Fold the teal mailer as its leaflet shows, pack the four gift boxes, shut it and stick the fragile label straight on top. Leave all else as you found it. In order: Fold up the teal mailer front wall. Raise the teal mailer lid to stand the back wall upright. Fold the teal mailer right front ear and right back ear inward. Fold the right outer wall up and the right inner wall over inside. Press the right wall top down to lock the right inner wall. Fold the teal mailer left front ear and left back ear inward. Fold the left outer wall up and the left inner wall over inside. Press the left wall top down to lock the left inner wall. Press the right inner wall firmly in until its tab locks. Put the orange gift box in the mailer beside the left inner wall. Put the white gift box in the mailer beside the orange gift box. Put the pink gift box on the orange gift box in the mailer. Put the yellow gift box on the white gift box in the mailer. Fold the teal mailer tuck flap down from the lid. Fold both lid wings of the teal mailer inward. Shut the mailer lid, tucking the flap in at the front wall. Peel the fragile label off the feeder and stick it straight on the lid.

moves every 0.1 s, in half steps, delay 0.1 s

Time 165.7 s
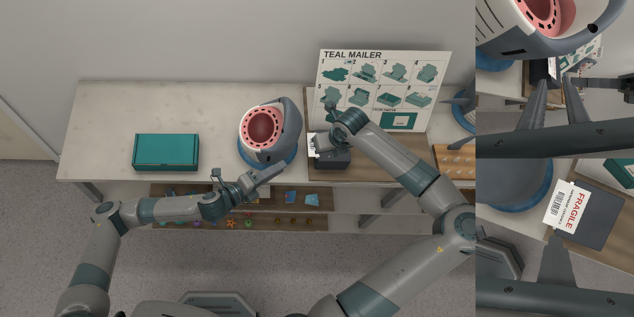C565 R571772382495599515597501524000e620700300 L539775373579520558518402509026e402787331

R573540589504482497500 L589540566e594508489
R539528553 L549524543
L519508515
hold
hold
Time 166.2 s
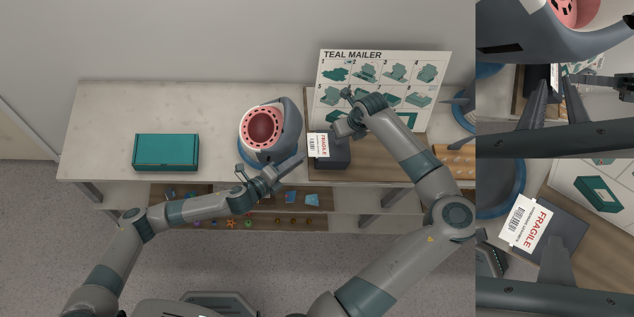C565 R583778396494599515594500534000e618704306 L554781383577517562513401511026e421793327

R498498500502500500500
hold
hold
L496498501
L494498501
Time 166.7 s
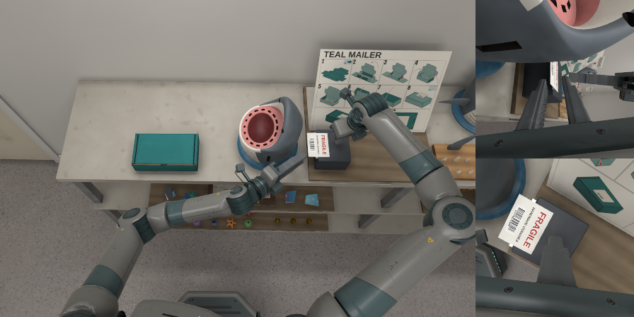C565 R584778396494599516594500534000e618704306 L554781383577517562513401511026e422793327

hold
hold
hold
R497512496 L514504509
R497526496 L531508522
R499534496 L543510530
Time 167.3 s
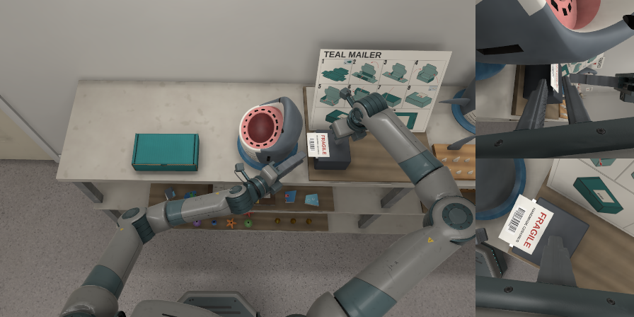C565 R583779396494598516594500534000e618704306 L554782384577517562514402511026e422792327

R499532496 L541508531e544484507
R499526496 L526504519e530486506
R497520496 L510500508500500500474e515492505
R498516498 Le506496501
L498500500
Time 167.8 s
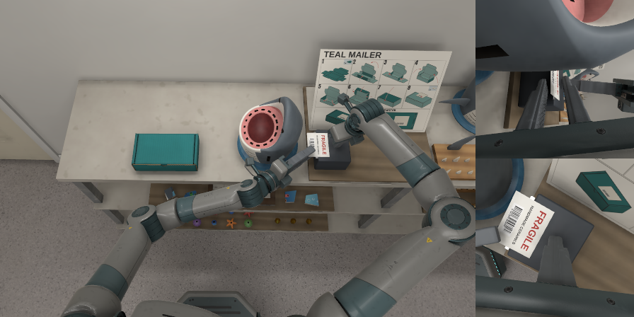C565 R583784396494598517594500534000e618707306 L562784389577517561513401511014e429790328

hold
hold
L496496501
L490492500
L484486501
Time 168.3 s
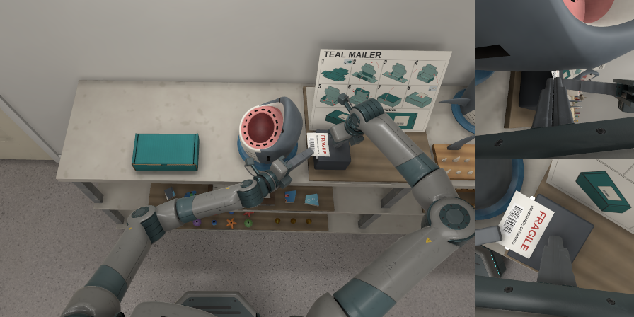C565 R583784396495598517594500534000e618707306 L562784389577517562514402511000e429790328

L480482500
L483472497
L488464490e491486514
L491460477e492486512
R498512498 L492462461e495494507
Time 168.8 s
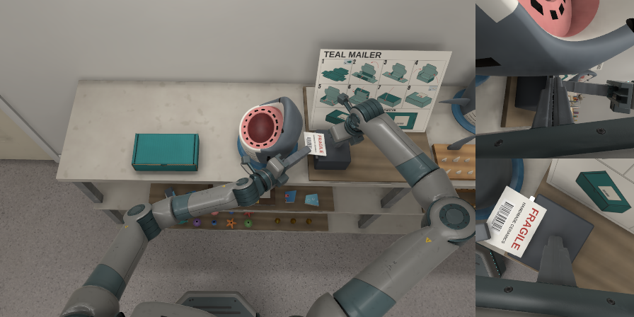C565 R583784396495598516594500534000e618707306 L558779389577517561513402511000e426789330

R498486498 L491472426e498514490
R495452497 L487482393e499534474
R484402491504500501500 L482486369500496500500e504548460
R469362480507502503500 L471484363502492498500e511554451
R451350471511504504500 L448488374502480500500e520566437
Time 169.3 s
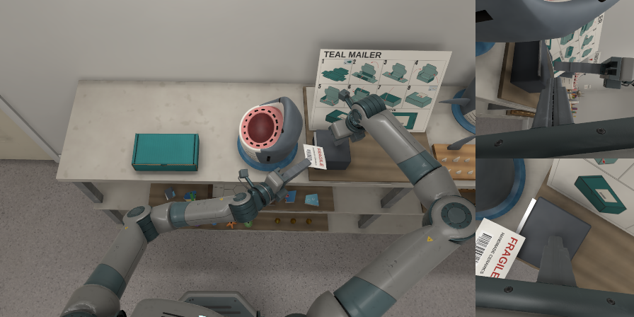C565 R583778396494598516594500534000e618704305 L556774372577518562514402511000e425793327

R434358464515506505500 L422492395500464500500e529572423
R415372464520508506500 L396496427500448500500e538572415
R398384461522510506500 L376498451500436498500e544564414
R379406467518508507500 L364500474500430498500e544552422
R362428473513506505500 L361500487500428498500
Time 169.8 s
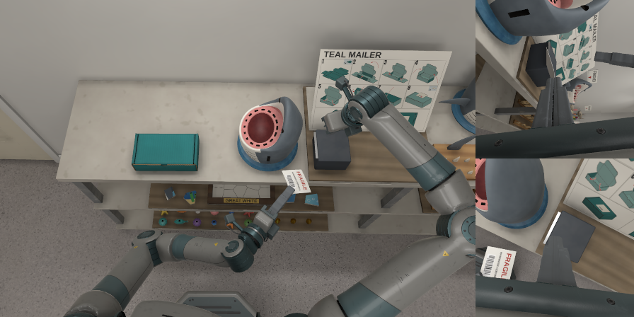C565 R570750390492596528595500530000e619692298 L541772352561517578511401513000e431807311

R350456483509504504500e444448544 L359504500500426500500
R343476491e428448559 L359506508500426500500
R340492495e414450570 L359506510500426500500e529510472
R339498500498498500500e401456577 L360506514500428500500e520500488
R338504504496496499500e390464581 L360506526500430500500e510504488
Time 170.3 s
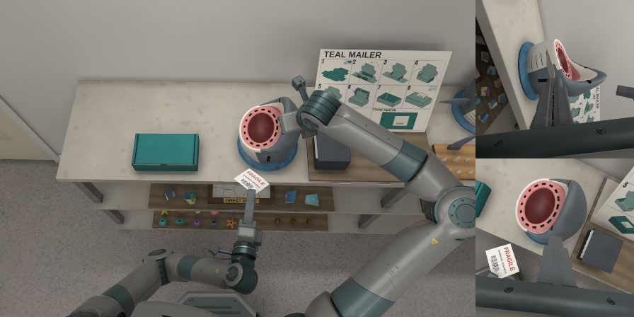C565 R535738386491593536597499525000e607681307 L508773351507517598501401517000e438814299

R341510509491494498500e378472584 L362506544500436500500e501510484
R342516517489492498500e368484586 L370506565500446500500e492514481
R344520525487490496500e360494583 L380506581500456502500e485512485
R345524529485490495500e351506581 L390506591500464502500e489512484
R347526531483488495500e342516575 L395506597500468502500e494508489
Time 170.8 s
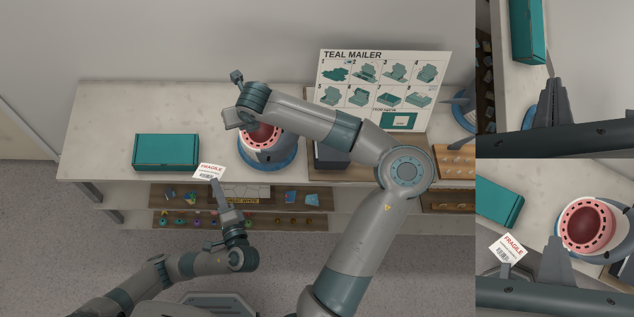C565 R500740389492595530595499530000e579674326 L479775362464518592493402516000e438816295

R347528531482488493500 L397508598500470500500e497504496
R347528531483488495500 L399508598500470500500e496496511
R349532528485488495500 L402520593500472500500e491492516
R352542526487490496500 L413530585500476502500
R356556523491492496500 L440526557502484502500
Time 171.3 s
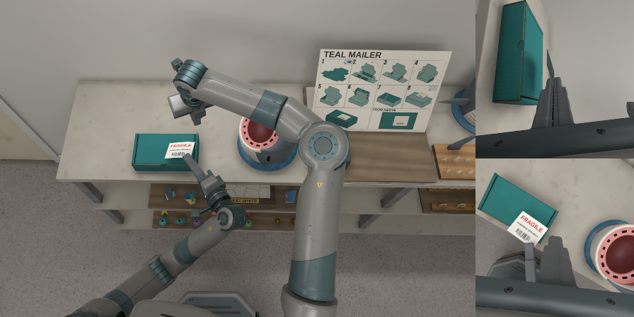C565 R466747396494599515592500538000e541679340 L456778383443518580489402515000e437816296

R361570520495494497500 L471512528
R367580516
R380582514e358580494 L500498500500500500500
R420560508502500502500e402554491
R462530504e452530495
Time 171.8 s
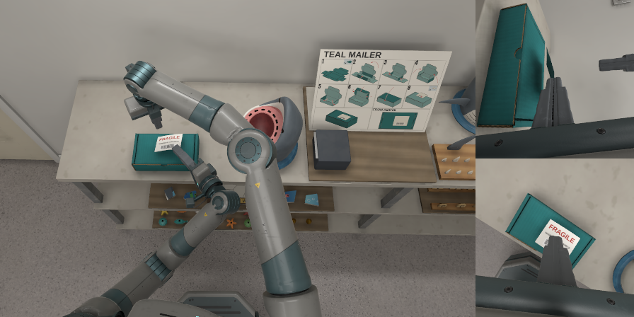C565 R435762401496600509591500542000e505696343 L449781391437517576489401513000e434816297

Re488510500
hold
hold
hold
R502498498500500500500
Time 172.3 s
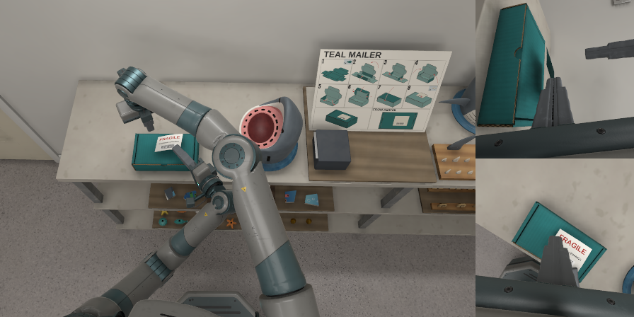C565 R430766402496599510591500542000e500698342 L449781391437517576489402513000e435816297

hold
L502496498
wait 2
R509528492 L501508494
R516558489 L498520490
R524582485 L500530490
R524584485e530534518 L502530491
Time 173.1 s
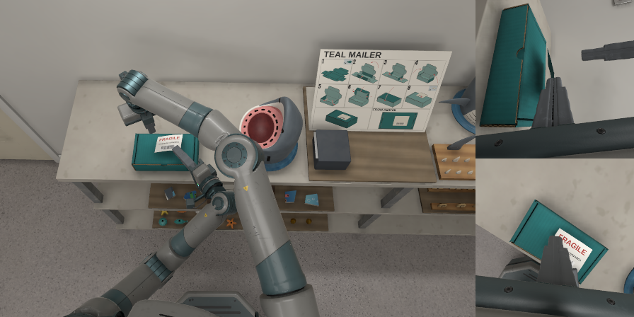C565 R431771401496599509591500542000e503700343 L449782390437517576489402513000e434816296

R520586486 L503530493
R515582491 L503528493
R509568494 L503520493
R504546497
R501524496 L502500498
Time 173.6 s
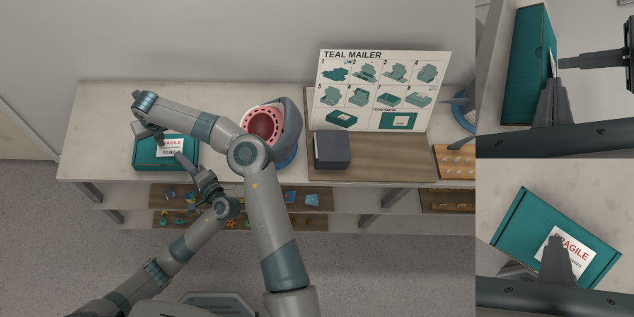C565 R435790399496599509591500542000e509708347 L449789389437517576489402513000e433819293

L502498498500500500510
L502494498500500500509
L503494495
L515490483e507498503
R501504496 L528484466e509496506
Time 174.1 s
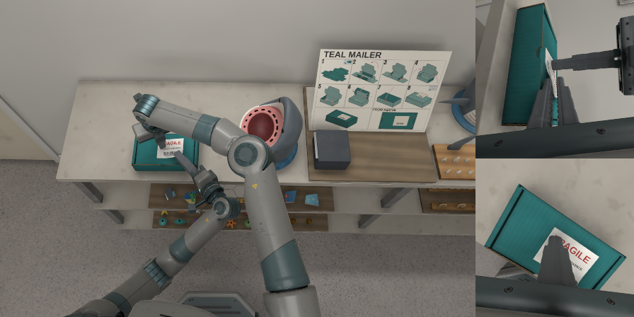C565 R435792399496599510591500542000e509710347 L449789389437517576489401513008e433819293

R507494486 L538474447e517496503
R518486476 L535462440500500500532e514492509
R534486477 L524450438e514490509
R544490487 L516442436e508486521
R536506495 L506440438e508488519
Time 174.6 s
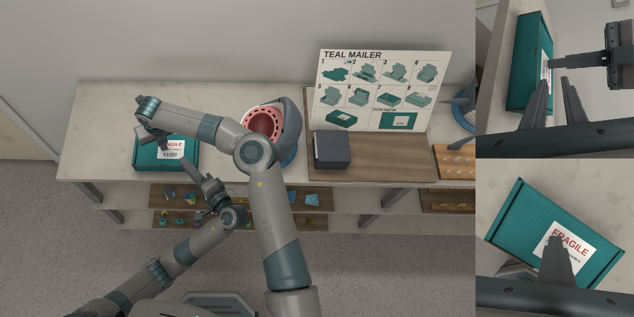C565 R438791396496599510591500542000e513707347 L455783379437517576489401513038e436818294

R518518498 L499440443e512488518
R504516499 L496456462
R502506498 L496478480
R510494498
R520484498
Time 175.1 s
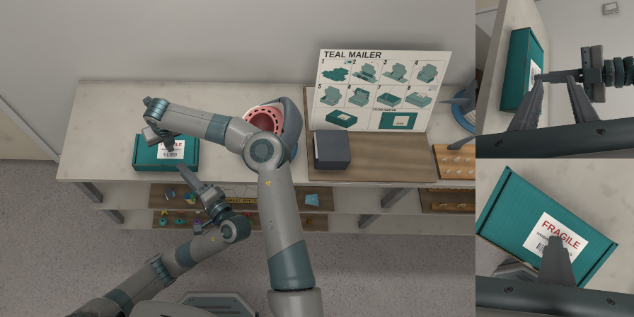C565 R443792396495599510591500542000e518707348 L456772368437517576489402513040e438816296

R534484497e527482501
R538490496
R530506496
R514518497
R504518499
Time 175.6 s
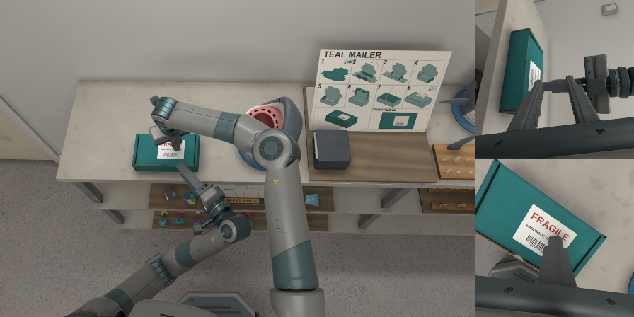C565 R449791396496599510591500542000e524704348 L456772368437517576489401513040e438816296

R500504500
R500478500
R504450497500500500540
R524422485
R547414470e555442489
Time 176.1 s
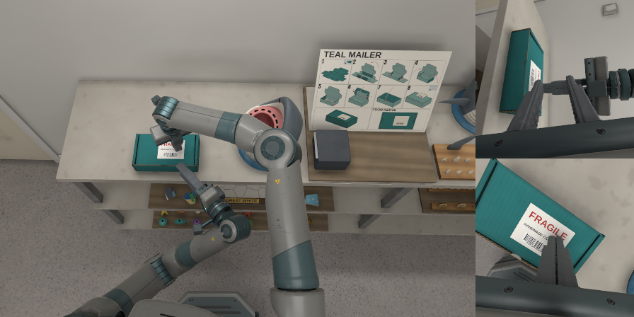C565 R450789396496599509591500542016e525703348 L456773369437517576489402513040e438816296

R564414463e572434484
R570416462
R570416462
R566420462
R545446473 L500498498
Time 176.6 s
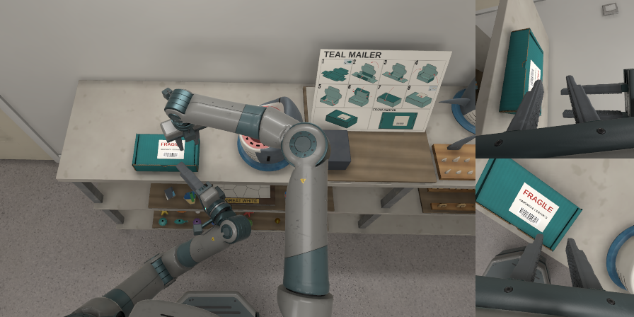C565 R462771389495599510591500542040e540689344 L456773369437517576489401513040e438816296

R522472485
hold
hold
hold
R499500496
